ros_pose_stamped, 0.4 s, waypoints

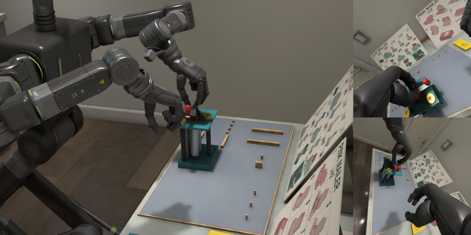R 481 -238 245, 0 0 -100, 65 76 0, 23, tips 15 28 124, 24 65 125, 6 65 125, -10 40 66, -21 39 60. L 487 -21 215, 1 -1 -100, -100 -3 -1, 8, tips 16 -34 124, 24 -57 126, 6 -57 125, -10 -40 66, -21 -39 59. Base. Camera 895 -1253 821, -31 84 -45, 94 32 -6
right_pose: {position: {x: 0.4810, y: -0.2383, z: 0.2454}, orientation: {x: 0.344, y: 0.939, z: 0.000, w: 0.001}}
right_gripper: {position: 0.0225}
right_thumb: {thumb_x: 0.0150, thumb_y: 0.0277, thumb_z: 0.1242}
right_index: {index_x: 0.0240, index_y: 0.0653, index_z: 0.1254}
right_middle: {middle_x: 0.0058, middle_y: 0.0652, middle_z: 0.1249}
right_ring: {ring_x: -0.0101, ring_y: 0.0401, ring_z: 0.0662}
right_little: {little_x: -0.0213, little_y: 0.0389, little_z: 0.0597}
left_pose: {position: {x: 0.4867, y: -0.0206, z: 0.2148}, orientation: {x: 0.717, y: -0.697, z: 0.008, w: 0.002}}
left_gripper: {position: 0.0082}
left_thumb: {thumb_x: 0.0155, thumb_y: -0.0340, thumb_z: 0.1244}
left_index: {index_x: 0.0241, index_y: -0.0573, index_z: 0.1257}
left_middle: {middle_x: 0.0063, middle_y: -0.0571, middle_z: 0.1253}
left_ring: {ring_x: -0.0098, ring_y: -0.0399, ring_z: 0.0660}
left_little: {little_x: -0.0211, little_y: -0.0390, little_z: 0.0594}
base: {forward: 0.0000, left: 0.0000, turn_left: 0.000}

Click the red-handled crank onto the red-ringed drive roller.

right_pose: {position: {x: 0.4811, y: -0.2383, z: 0.2453}, orientation: {x: 0.343, y: 0.939, z: 0.000, w: 0.001}}
right_gripper: {position: 0.0224}
right_thumb: {thumb_x: 0.0152, thumb_y: 0.0278, thumb_z: 0.1242}
right_index: {index_x: 0.0239, index_y: 0.0661, index_z: 0.1253}
right_ring: {ring_x: -0.0103, ring_y: 0.0402, ring_z: 0.0654}
right_little: {little_x: -0.0210, little_y: 0.0388, little_z: 0.0598}
left_pose: {position: {x: 0.4860, y: -0.0126, z: 0.2157}, orientation: {x: 0.717, y: -0.697, z: 0.000, w: 0.001}}
left_gripper: {position: 0.0001}
left_thumb: {thumb_x: 0.0154, thumb_y: -0.0414, thumb_z: 0.1244}
left_index: {index_x: 0.0241, index_y: -0.0514, index_z: 0.1257}
left_middle: {middle_x: 0.0066, middle_y: -0.0507, middle_z: 0.1253}
left_ring: {ring_x: -0.0099, ring_y: -0.0399, ring_z: 0.0661}
left_little: {little_x: -0.0208, little_y: -0.0391, little_z: 0.0595}
base: {forward: 0.0001, left: 0.0001, turn_left: 0.000}
